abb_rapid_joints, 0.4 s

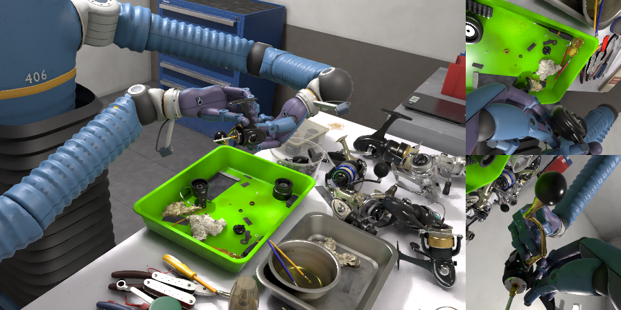R joints 75 25 -76 128 -20 -68 -12, 690 100 257, 98 -15 13, 14 98 11, 11, tips 15 29 144, 23 57 143, 6 53 142, -11 49 137. L joints 78 50 -62 97 138 -84 115, 672 132 218, -40 -90 18, 19 11 98, 7, tips 12 -31 144, 23 -53 142, 6 -53 142, -10 -36 57. Torso joints 226. Camera 1088 -529 608, -48 72 -51, 80 59 8
T_ROB_R: MoveAbsJ [75.4,24.8,-76.1,127.6,-20.0,-67.8,-12.2], vmax, fine, tool0;
T_ROB_R: g_MoveTo 10.8;
T_ROB_R: Set_thumb [15.1,29.4,144.1];
T_ROB_R: Set_index [22.8,57.3,143.5];
T_ROB_R: Set_middle [6.0,53.1,142.2];
T_ROB_R: Set_ring [-11.0,49.5,137.0];
T_ROB_L: MoveAbsJ [77.6,50.0,-62.2,96.8,138.4,-84.0,114.6], vmax, fine, tool0;
T_ROB_L: g_MoveTo 6.8;
T_ROB_L: Set_thumb [11.9,-31.3,143.7];
T_ROB_L: Set_index [22.8,-53.4,142.2];
T_ROB_L: Set_middle [6.3,-52.8,142.4];
T_ROB_L: Set_ring [-9.6,-35.8,57.5];
Set_torso [225.8];

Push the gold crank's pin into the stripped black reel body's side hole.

T_ROB_R: MoveAbsJ [75.3,24.7,-76.1,127.7,-20.0,-67.9,-12.1], vmax, fine, tool0;
T_ROB_R: g_MoveTo 0.0;
T_ROB_R: Set_thumb [16.3,53.8,141.2];
T_ROB_R: Set_index [20.7,40.9,136.8];
T_ROB_R: Set_middle [5.1,45.6,138.2];
T_ROB_R: Set_ring [-10.6,44.7,134.7];
T_ROB_L: MoveAbsJ [77.5,50.4,-62.1,97.3,138.5,-83.8,114.8], vmax, fine, tool0;
T_ROB_L: g_MoveTo 0.0;
T_ROB_L: Set_thumb [16.1,-57.0,140.8];
T_ROB_L: Set_index [20.5,-40.1,136.2];
T_ROB_L: Set_middle [6.0,-40.8,136.4];
T_ROB_L: Set_ring [-9.7,-35.9,57.5];
